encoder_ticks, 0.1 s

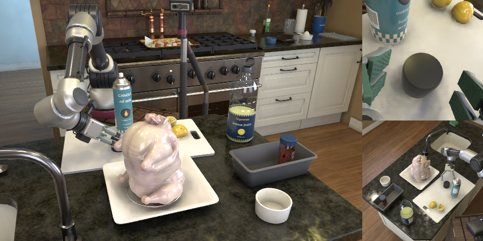R joints -29 42 81 36 95 -141, 662 242 61, -72 26 -64, 34 94 0, 88. Camera 1452 832 579, -83 -36 -43, -40 92 1
1717,2522,2964,2452,3128,449,88

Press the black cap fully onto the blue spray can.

1701,2517,3005,2460,3090,439,88
